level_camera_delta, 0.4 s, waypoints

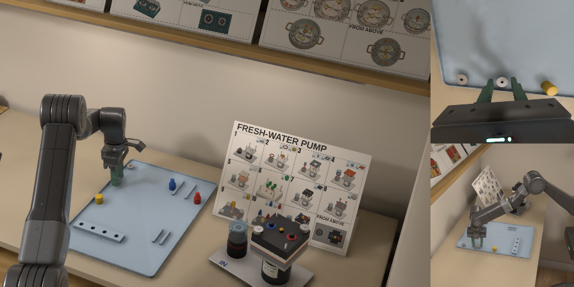R -276 1194 1555, 0 100 0, -20 0 -98, 38. Base. Camera 1219, 2 56 83, 100 -4 0

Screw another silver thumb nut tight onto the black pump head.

R500505500501500500462 B500500500
